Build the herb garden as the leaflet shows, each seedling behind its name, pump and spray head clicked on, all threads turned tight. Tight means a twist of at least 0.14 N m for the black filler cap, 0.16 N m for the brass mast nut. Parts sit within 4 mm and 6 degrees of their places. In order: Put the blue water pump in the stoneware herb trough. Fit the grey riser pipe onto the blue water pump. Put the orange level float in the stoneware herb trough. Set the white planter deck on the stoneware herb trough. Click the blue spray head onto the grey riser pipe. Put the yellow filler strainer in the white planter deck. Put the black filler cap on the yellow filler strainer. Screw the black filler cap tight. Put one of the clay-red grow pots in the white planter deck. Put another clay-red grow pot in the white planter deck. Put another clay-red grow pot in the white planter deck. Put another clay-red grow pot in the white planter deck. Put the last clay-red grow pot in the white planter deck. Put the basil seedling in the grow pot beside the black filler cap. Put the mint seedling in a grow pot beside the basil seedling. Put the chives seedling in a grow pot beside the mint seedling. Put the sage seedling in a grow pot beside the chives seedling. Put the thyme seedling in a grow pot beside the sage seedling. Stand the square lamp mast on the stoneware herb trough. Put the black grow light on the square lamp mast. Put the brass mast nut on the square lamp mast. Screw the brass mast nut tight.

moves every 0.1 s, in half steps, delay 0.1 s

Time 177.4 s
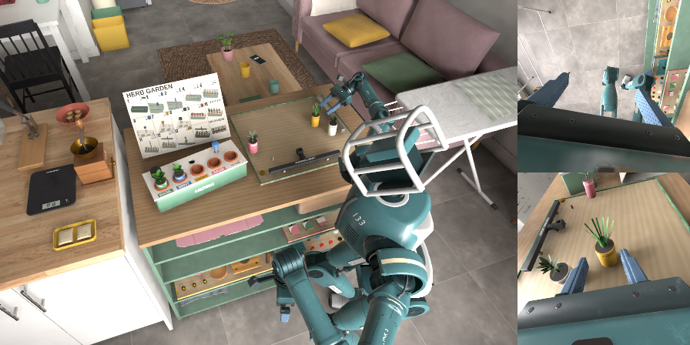C548 R573772592422550462456500590054e625747538 L514753353500600501503499600110e549715289

R500500500
hold
R502500499
hold
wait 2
R486506496
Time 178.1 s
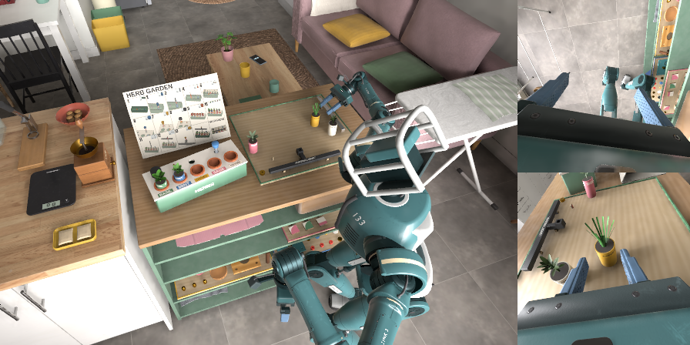C548 R574772592422550463457500590054e626747538 L514753353500600501503499600110e549715289

R474514492
R464520487
R461524484
R463522485
R473518488
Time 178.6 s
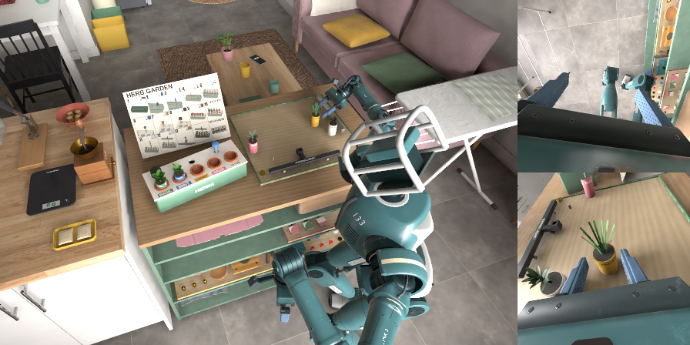C548 R566777589422550462456500590054e627751536 L514753353500600501503499600110e549715289

R485510493
hold
hold
R500500500500500500496
hold
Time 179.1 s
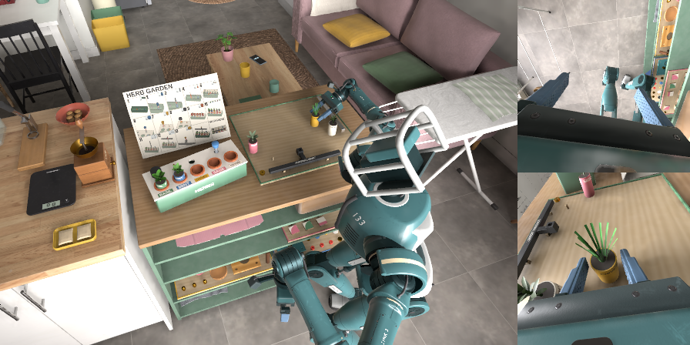C548 R563779587422550463457500590054e627752536 L514753353500600501503499600110e549715289

R500500500500500500496
hold
R500500500500500500496
hold
R500500500500500500496
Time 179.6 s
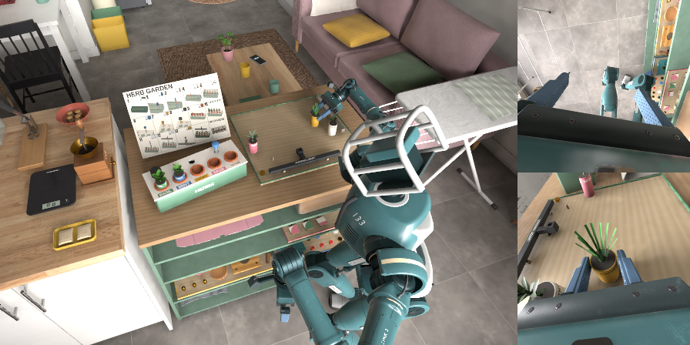C548 R563779587422550463457500590044e627752536 L514753353500600501503499600110e549715289

hold
R500500500500500500496
hold
R500500500500500500496
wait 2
R500482500
R499462496
